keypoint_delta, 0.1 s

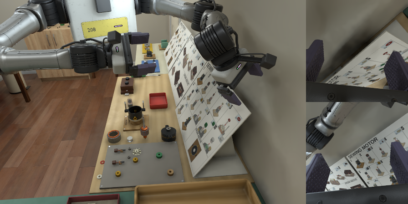R -26 197 584, 97 5 22, 15 59 -79, 94. L 242 283 517, 60 79 13, -65 57 -50, 94. Base. Camera 1415, -3 53 85, 100 5 0

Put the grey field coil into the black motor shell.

R503519517524497454489504456 L500500500 B500500500
